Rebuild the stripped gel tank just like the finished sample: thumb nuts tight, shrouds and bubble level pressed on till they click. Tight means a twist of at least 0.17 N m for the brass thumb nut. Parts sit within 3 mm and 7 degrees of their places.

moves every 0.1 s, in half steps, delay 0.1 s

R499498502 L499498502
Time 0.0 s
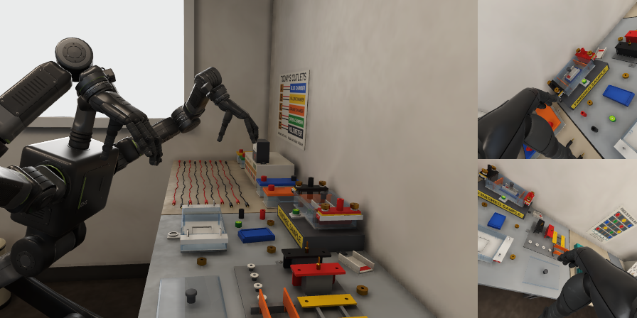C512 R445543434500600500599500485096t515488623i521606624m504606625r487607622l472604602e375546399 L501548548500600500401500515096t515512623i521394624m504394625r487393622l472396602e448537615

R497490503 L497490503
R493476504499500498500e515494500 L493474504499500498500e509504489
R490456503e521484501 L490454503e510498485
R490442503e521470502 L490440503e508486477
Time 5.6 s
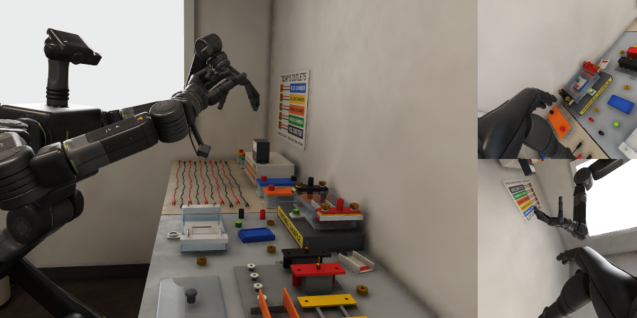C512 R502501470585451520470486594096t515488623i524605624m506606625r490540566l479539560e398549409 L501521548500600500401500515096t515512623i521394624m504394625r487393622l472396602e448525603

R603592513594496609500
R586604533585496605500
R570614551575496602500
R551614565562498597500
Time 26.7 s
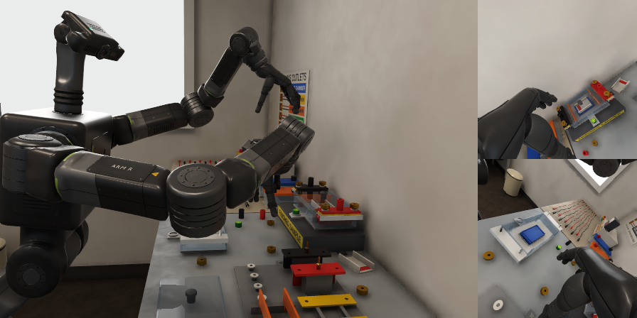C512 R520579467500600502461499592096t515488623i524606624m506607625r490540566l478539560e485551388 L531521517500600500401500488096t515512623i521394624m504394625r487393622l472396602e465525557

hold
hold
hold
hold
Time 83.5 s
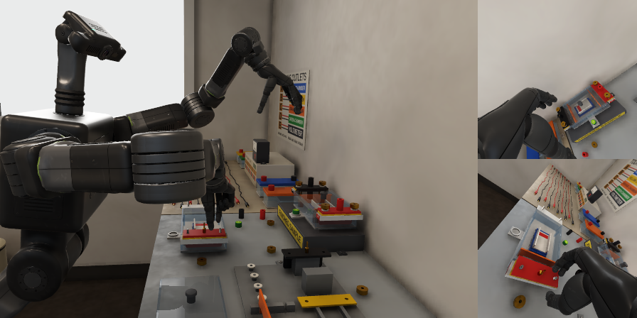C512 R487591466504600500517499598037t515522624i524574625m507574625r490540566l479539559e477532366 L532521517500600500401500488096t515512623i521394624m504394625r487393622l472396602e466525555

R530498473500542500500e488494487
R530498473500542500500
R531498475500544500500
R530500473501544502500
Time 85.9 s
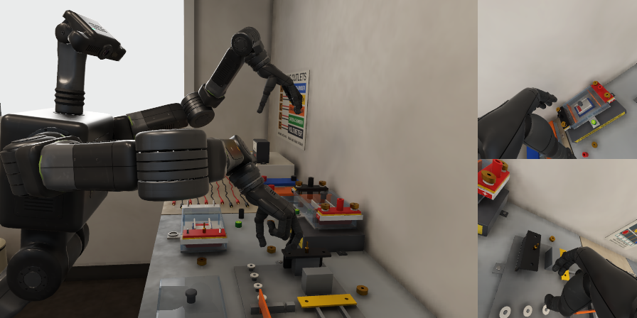C512 R525591435500600499595500468042t515518624i524575625m507576625r490540566l479539560e478532367 L532521517500600500401500488096t515512623i521394624m504394625r487393622l472396602e466525555

R530498473500542500500e512502522
R530498473500542500500e513502524
R530500473500542500500e513504524
R532496473499544498500e510500522
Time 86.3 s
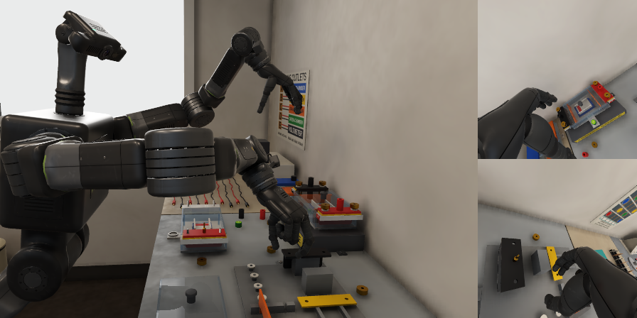C512 R530591430499600499584500446042t515518624i524575625m507576625r490540566l479539560e480532371 L532521517500600500401500488096t515512623i521394624m504394625r487393622l472396602e466525555

R530496473499542498500
R530498473499542498500
R530500473500542500500
R532498473500542500500
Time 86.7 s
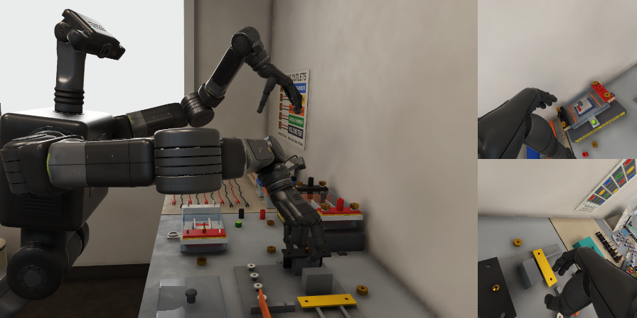C512 R537591424499600499563500422042t515518624i524575625m507576625r490540566l479539560e482533375 L532521517500600500401500488096t515512623i521394624m504394625r487393622l472396602e466525556

R530496473502542499500
R530500473499542498500
R528504474499542498500
R530520473499542498500
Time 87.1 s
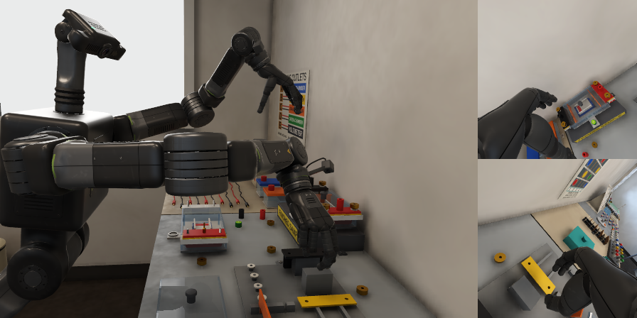C512 R544592419499600500538500408042t515518624i524575625m507576625r490540566l479539560e485534380 L532521517500600500401500488096t515512623i521394624m504394625r487393622l472396602e466525556

R527538476499540498500e514522538
R520558482500530500500
R513566488500518500500
R505562495500508500500
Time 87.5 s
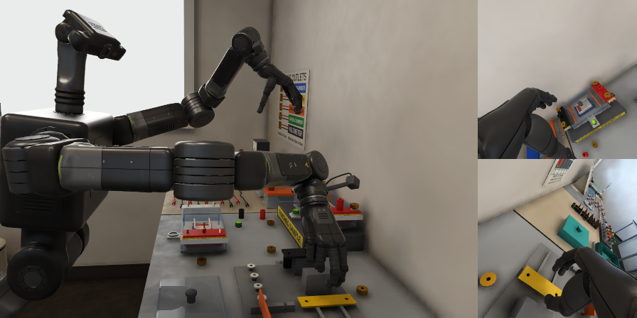C512 R549600415499600500516500401042t515518624i524575625m507576625r490540566l479539560e487539387 L532521517500600500401500488096t515512623i521394624m504394625r487393622l472396602e466525555

R499546498
R498524501
R497512503
hold
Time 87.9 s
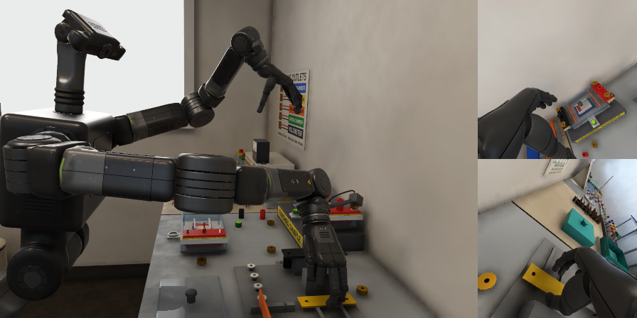C512 R549608414499600500513500401040t515521624i524575625m507576625r490540566l479539560e488544388 L532521517500600500401500488096t515512623i521394624m504394625r487393622l472396602e466525555

Rt500496500
Rt500495500
R497502505499500498500t500504500i500495500m500495500
R496512507
R496516507499500498500i500495500m500494500
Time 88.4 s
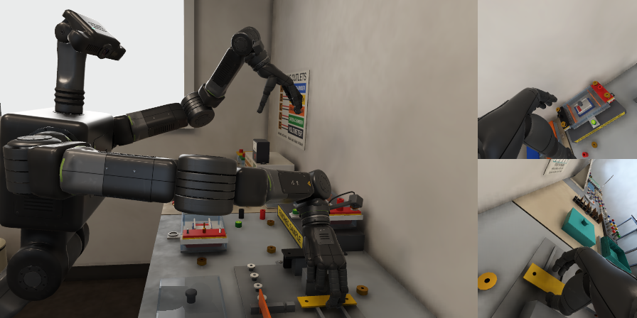C512 R549609414500600500513500401035t515523624i524573625m507573626r490540566l479539560e488544388 L532521517500600500401500488096t515512623i521394624m504394625r487393622l472396602e466525555

R497512505t500499500i500498500m500498500
R497506505499498498500t500503500i499497500m500497499r500500499l500500499
Rt501504499r500500498l500500498
Rt501505499i499496499m500496499r500500497l501500497
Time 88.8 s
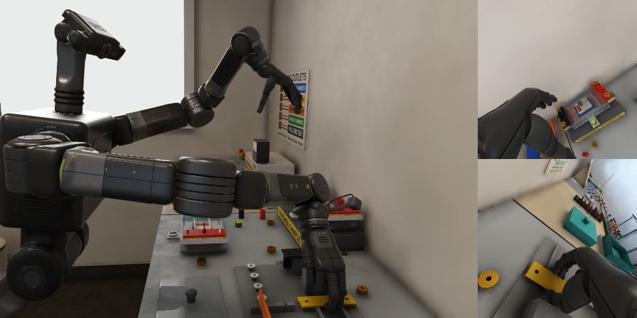C512 R549610414501600501513500401029t515526624i524570626m507570625r490540566l478539560e488546388 L532521517500600500401500488096t515512623i521394624m504394625r487393622l472396602e466525555

Ri500496499
Rr500501498
Rr500501498l500501499
hold
Rt500503499i500497499m500497499
R498504499t500501500i500499500m500499500r500500501l500499500
R498502494t500499500i500501500m500501500
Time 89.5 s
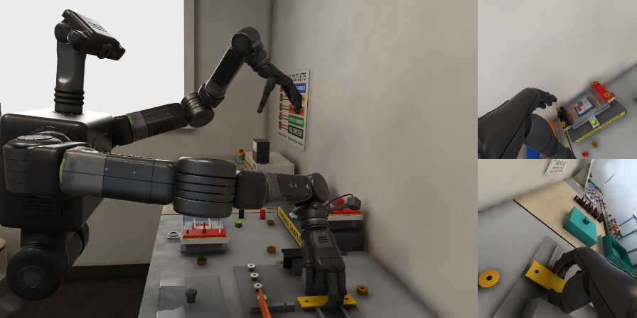C512 R549610414501600500513500401028t515527624i524570625m507570625r490541562l479540556e488546388 L532521517500600500401500488096t515512623i521394624m504394625r487393622l472396602e466525555

R499502488t500499500i500502500m500502500
R498504484t500499500i500502500m500502500
R498504486t500499500i500502500m500502500
hold
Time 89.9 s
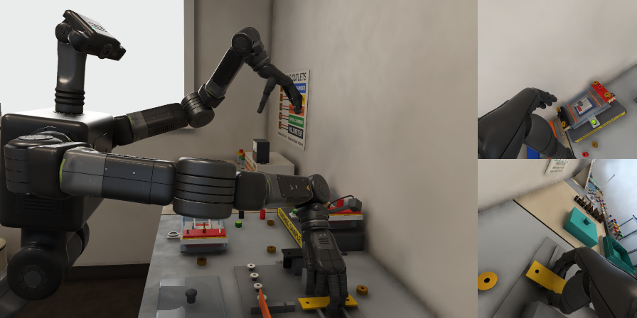C512 R549611413501600500513500401032t515525624i524572625m507572625r490541563l479539557e487546387 L532521517500600500401500488096t515512623i521394624m504394625r487393622l472396602e466525555

Rt501499500i500501500m500501500
hold
R498496501t500498500l501500501
Rt500498500r500500502l501500502
Rt500497501l500500502
Rt500503501i500495500m499495500r500500503l500500502
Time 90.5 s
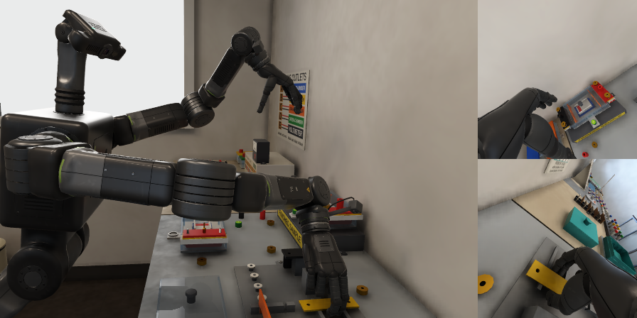C512 R549611412501600500513500401035t515523624i524574625m507574625r490541563l479539557e487546386 L532521517500600500401500488096t515512623i521394624m504394625r487393622l472396602e466525555

R497498497501500502500
Ri500495500m500495500
R497498497501500502500t500505499i499499500m500498499
Rt501513497i499496499m500495498r500500497l500501498
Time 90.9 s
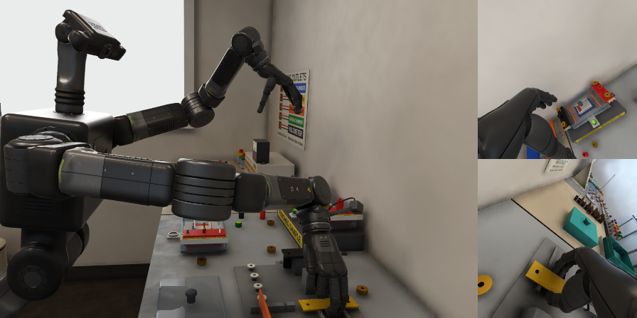C512 R549611411500600500513500401031t515523625i524570625m506570626r490541566l479539559e487546386 L532521517500600500401500488096t515512623i521394624m504394625r487393622l472396602e466525555

Rt502521494i499492498m500492497l501500497
Rt502521493i499490497m500491496
Rt501521493i499488497m500489496r500500497l501500498
Rt501521494l500500498
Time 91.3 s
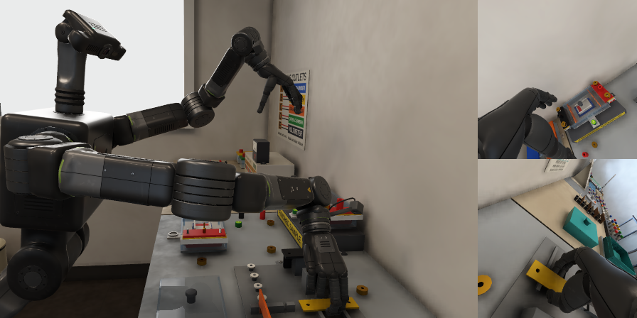C512 R549611411500600500513500401029t516526624i524570625m507570625r490541563l479539557e487546386 L532521517500600500401500488096t515512623i521394624m504394625r487393622l472396602e466525555

R498494501m499489497r500500497l500500498
R498476501r500500497l500500498
R499454502500498500500e499472498
R495424505500496500500i499490498r500500497l500501498e496456493
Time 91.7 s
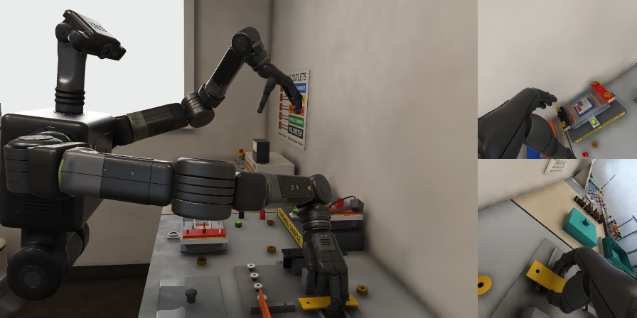C512 R549609411500600500514500401028t515526624i524569625m506569625r491540560l479539554e487546386 L532521517500600500401500488096t515512623i521394624m504394625r487393622l472396602e466525555

R489402511500492500500e496448493
R480398526500480500500e492452488
R470412541500468500500t502521494r499501498l500501499e491442490
R465446553500460500500e493448496
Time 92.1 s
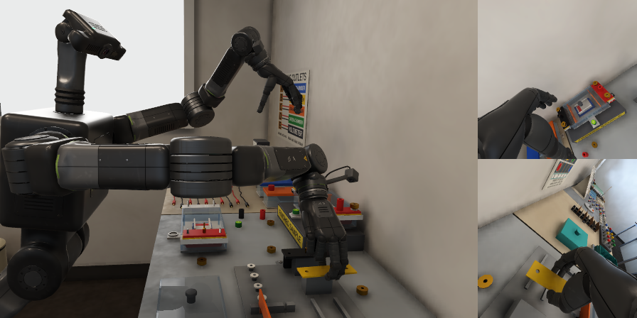C512 R547592415500600500523500403028t515526624i524569625m506569625r491540558l479540552e486536384 L532521517500600500401500488096t515512623i521394624m504394625r487393622l472396602e466524555

R462474558500458500500e493462496
R460492559500458500500t502520494r500502499l500501499
R460498559500458500500
R462496558500458500500
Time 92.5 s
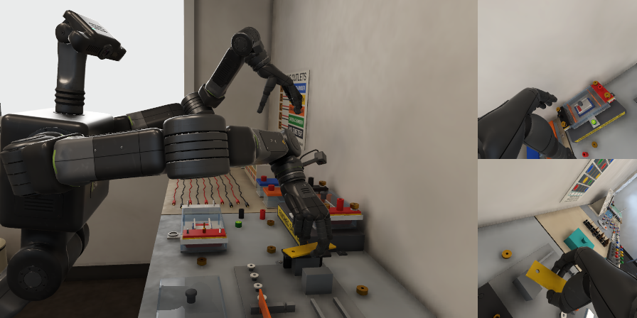C512 R540587426500600500548500412028t515526624i524569625m506569625r490542556l478542551e485529382 L532521517500600500401500488096t515512623i521394624m504394625r487393622l472396602e466525555

R462498558501456502500
R462498558500456500500
R461498556500458500500
R460498559500458500500e500488506
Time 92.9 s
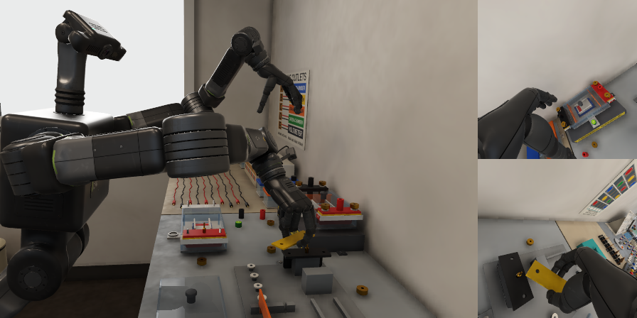C512 R533587437500600500571500430028t515526624i524569625m506569625r490543556l478542551e484528382 L532521517500600500401500488096t515512623i521394624m504394625r487393622l472396602e466525555

R460498559500456500500
R460498559500456500500
R460498559500456500500
R461498556500458500500
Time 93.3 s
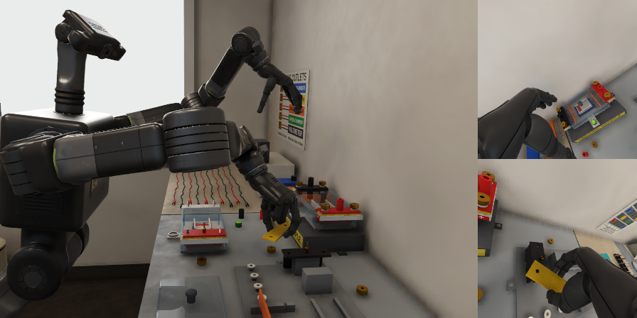C512 R526587448500600499588500453028t515526624i524569625m506569625r490543556l478542551e485526384 L532521517500600500401500488096t515512623i521394624m504394625r487393622l472396602e466525555

R461498556501458502500
R461498556501458502500
R460498559502456499500
R460498559502456499500
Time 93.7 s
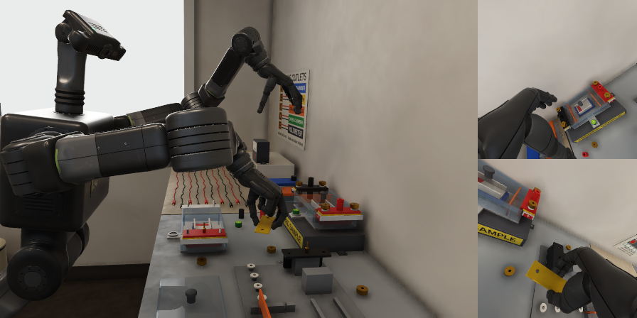C512 R519587459500600499598500480028t515526624i524569625m506569625r490543556l478542551e485526386 L532521517500600500401500488096t515512623i521394624m504394625r487393622l472396602e466525555

R460498559500456500500
R461498556500458500500
R461498556500458500500
R461498556502458499500
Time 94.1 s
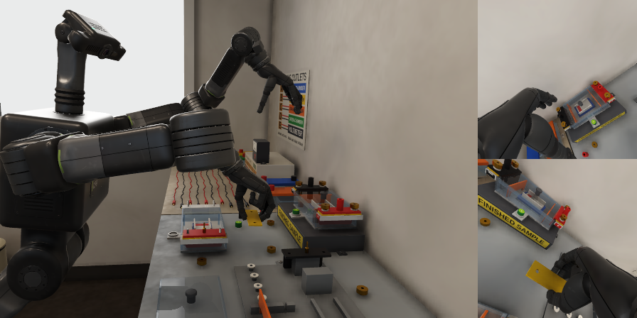C512 R512588471500600499600500509028t515526624i524569625m506569625r490543556l478542551e486527389 L532521517500600500401500488096t515512623i521394624m504394625r487393622l472396602e466525555

R461498556500456500500
R461498556500456500500
R461498556500456500500
R460498559502458501500e505502526
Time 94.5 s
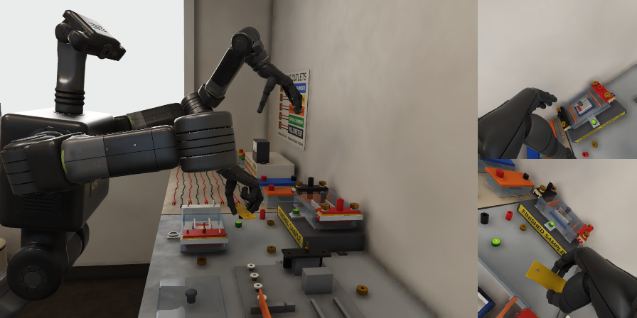C512 R505587482500600499593500538028t515526624i524569625m506569625r490543556l478542551e487528393 L532521517500600500401500488096t515512623i521394624m504394625r487393622l472396602e466525555

R461498556502458501500e504500528
R461498556500458500500
R461498556500458500500
R460498559500456500500
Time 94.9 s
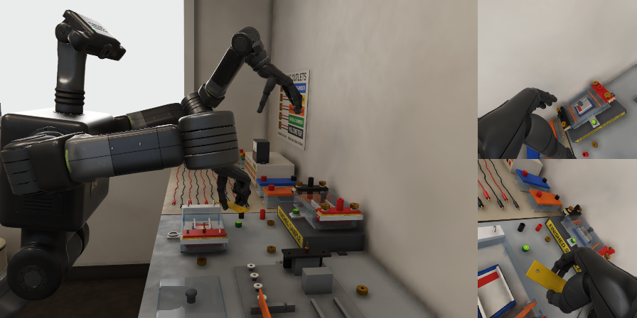C512 R498588493500600499578500562028t515526624i524569625m506569625r490543556l478542551e488528399 L532521517500600500401500488096t515512623i521394624m504394625r487393622l472396602e466525555

R461498556502456499500
R461498556502456499500
R461498556502458501500
R461498556500458500500e501504541
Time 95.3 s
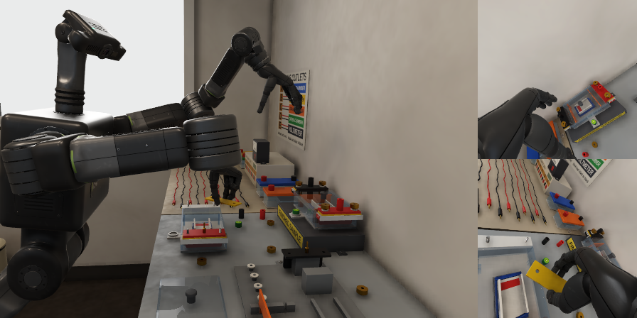C512 R490588504500600499557500582028t515526624i524569625m506569625r490543556l478542551e489530405 L532521517500600500401500488096t515512623i521394624m504394625r487393622l472396602e466525555

R461498554500458500500e499504544
R459496557500456500500e499506548
R461498556502456499500e499514548
R461498556502458499500
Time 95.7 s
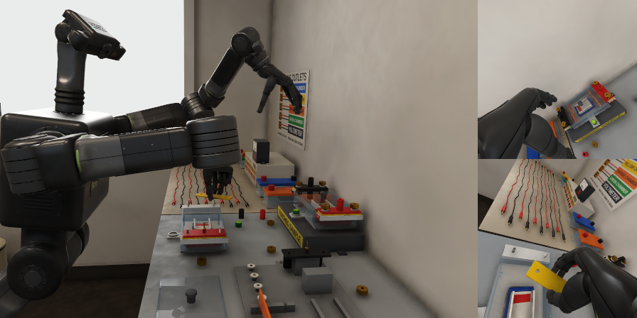C512 R483588516500600499531501595028t515526624i524569625m506569625r490543556l478542551e489531414 L532521517500600500401500488096t515512623i521394624m504394625r487393622l472396602e466525555

R461498554502458499500
R463500554501458502500
R464504551500460500500
R469514546502464499500
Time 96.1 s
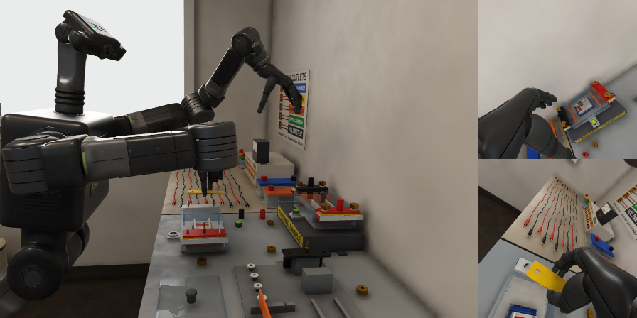C512 R476588527500600499503501600028t515526624i524569625m506569625r490543556l478542551e489535424 L532521517500600500401500488096t515512623i521394624m504394625r487393622l472396602e466525555

R474524534502472499500
R484532519500482500500
R493532506
R498522499
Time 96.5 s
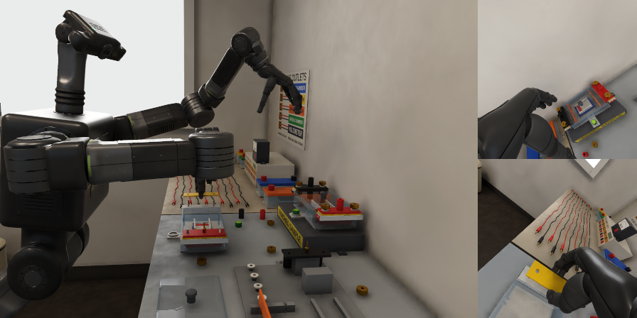C512 R472593533500600499486501599028t515526624i524569625m506569625r490543556l478542551e487541432 L532521518500600500401500488096t515512623i521394624m504394625r487393622l472396602e466525555

hold
R498498499
hold
hold
R501496496509502504500
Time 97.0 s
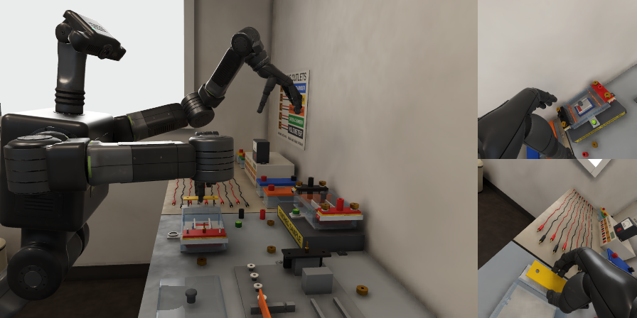C512 R472595533500600499486501599028t515526624i524569625m506569625r490543556l478542551e487543433 L532521517500600500401500488096t515512623i521394624m504394625r487393622l472396602e466525555

R502496491514502506500e507512473
R502500491512502505500
R498504494
R498508499
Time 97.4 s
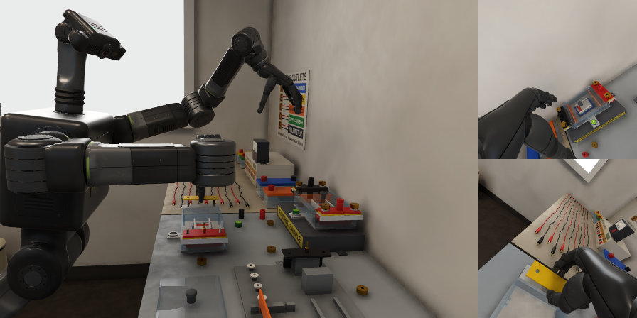C512 R472595533498600506488494599028t515526624i524569625m506569625r490543556l478542551e488544429 L532521517500600500401500488096t515512623i521394624m504394625r487393622l472396602e466525555

R498512499
R498516499
R498520499e499530498
R499520498e498536501
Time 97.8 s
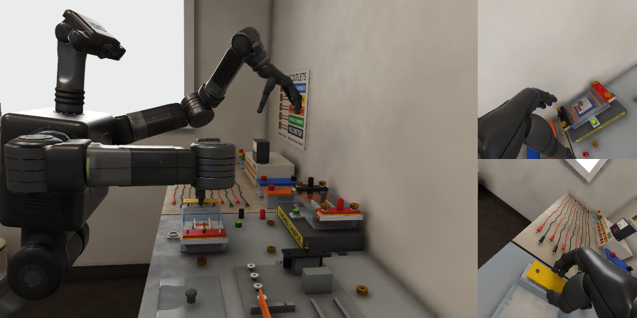C512 R472598533497600506488494599028t515526624i524569625m506569625r490543556l478542551e488546429 L532521518500600500401500488096t515512623i521394624m504394625r487393622l472396602e466525555

R499516498e498534499
R499508498
hold
Rt503520495i498489497m500490497
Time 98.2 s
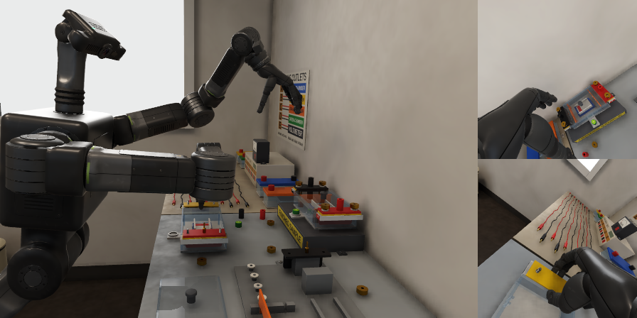C512 R472601533497600506488494599028t515526624i524569625m506569625r490543556l478542551e488551429 L532521517500600500401500488096t515512623i521394624m504394625r487393622l472396602e466525555

hold
hold
Rt501511498i500494499m500495499
Rt500501500i501500500m500501500
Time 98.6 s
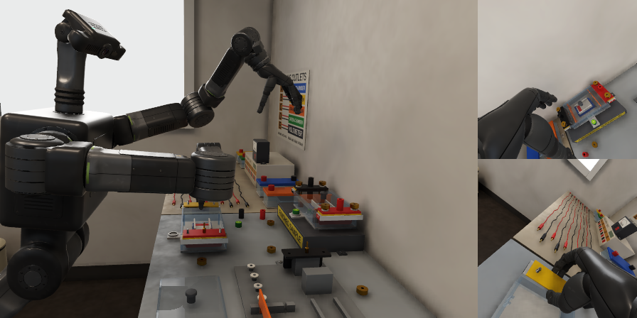C512 R472601533498600506488494599029t515525624i523569625m507569625r490543556l478542551e488551429 L532521517500600500401500488096t515512623i521394624m504394625r487393622l472396602e466525555

Rt500499500i500501500
Rt500499500i500502500m500502500
Rt500499500i500503500m500502500
Rt500498500i500503500m500503500
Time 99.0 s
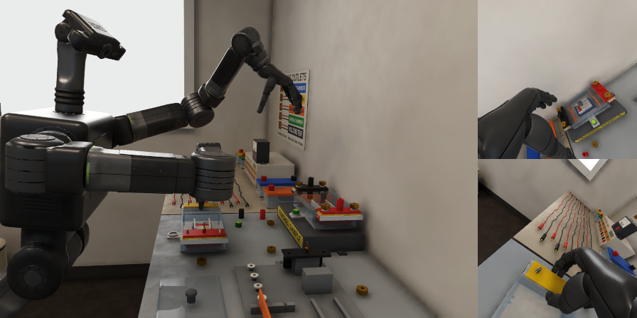C512 R472601533498600506488494599033t515523625i524571625m507571626r490543556l478542551e488551429 L532521518500600500401500488096t515512623i521394624m504394625r487393622l472396602e466525555

Rt500493500i500506500m500506500r500499504l500499503
hold
Ri500503500r500498507l501498506
Rt500499500l500499503
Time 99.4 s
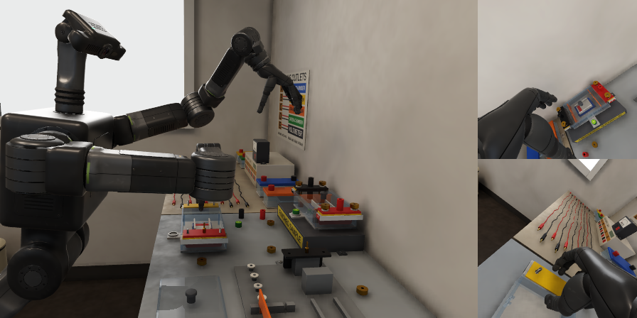C512 R472601533497600506488494599043t515518625i524576625m507576626r490542559l478541553e488551429 L532521518500600500401500488096t515512623i521394624m504394625r487393622l472396602e466525555

R499488496r500501503l500500503
R499474498r500500502l500500502
R499470498r500500502
R498480499
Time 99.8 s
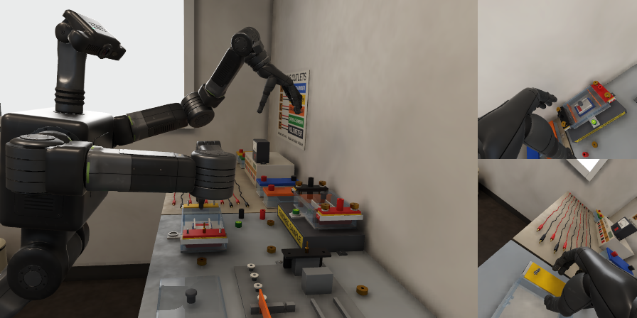C512 R472600533497600506488494599045t515516625i524577625m507577626r490542563l478540557e488550429 L532521517500600500401500488096t515512623i521394624m504394625r487393622l472396602e466525555

Rl501500501
Rr500499501
hold
Rl500499501
hold
R499498496
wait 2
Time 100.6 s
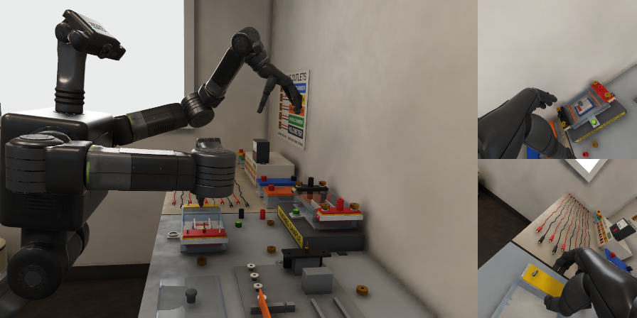C512 R472597533498600506488494599045t515516625i524577625m507577626r490540566l479539560e488549429 L532521517500600500401500488096t515512623i521394624m504394625r487393622l472396602e466525555

hold
R505480474500508500500t500503500i500497500m500497500
R514464446500516500500t500509500i500491500m500491500
R526464414500526500500t500506499i500497500m499497499
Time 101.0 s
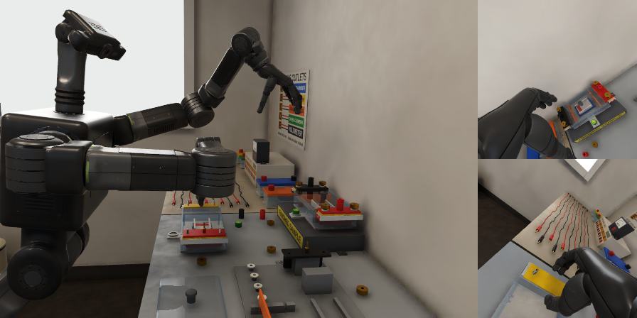C512 R473596530498600506491494599043t515518625i524575625m507576626r490540566l479539560e488549427 L532521518500600500401500488096t515512623i521394624m504394625r487393622l472396602e466525555

R531482394498534501500t502524493i499488497m499488496r500501498l500500498e513474395
R536494382498538501500t500502500i500496500m500496500r500500501l501500500e506480386
R536498380498538501500t500500501i500496500r500500501e498486385
R536498382498538499500t499496502i500501501m500501501r500500501l500500501e490492387
